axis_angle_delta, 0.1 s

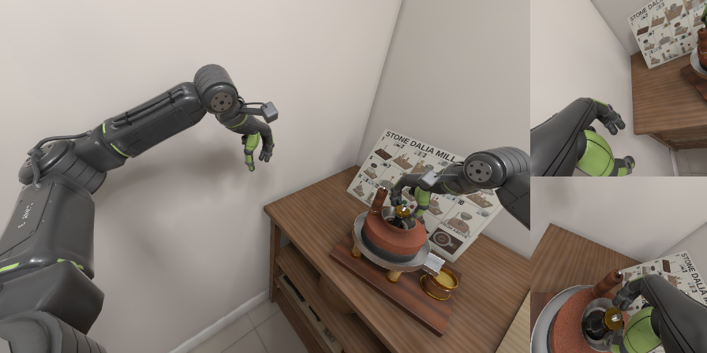R 636 -89 221, 0 0 -100, 80 60 0, 40, tips 15 19 124, 24 75 125, 6 75 125, -9 40 66, -22 39 59. L 516 280 327, -1 0 -100, -100 10 1, 40, tips 15 -19 125, 24 -74 125, 6 -74 125, -10 -40 66, -22 -39 59. Base. Head 28 36. Camera 102 42 622, 72 38 -58, 47 -89 0

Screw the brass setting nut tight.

right position: 0.0 0.0 0.0; rotation: -0.01 0.57 -0.82 0.1; gripper: 3.2; thumb: 0.0 0.5 0.0; index: 0.0 -0.5 0.0; middle: 0.0 -0.4 0.0; ring: 0.0 0.0 0.0; little: 0.0 0.0 -0.1
left position: 0.0 0.0 0.0; thumb: 0.0 0.0 0.0; index: 0.0 0.0 0.0; middle: 0.0 0.0 0.0; ring: 0.0 0.0 0.0; little: 0.0 0.0 0.0
base: 0.0 0.0 0.0
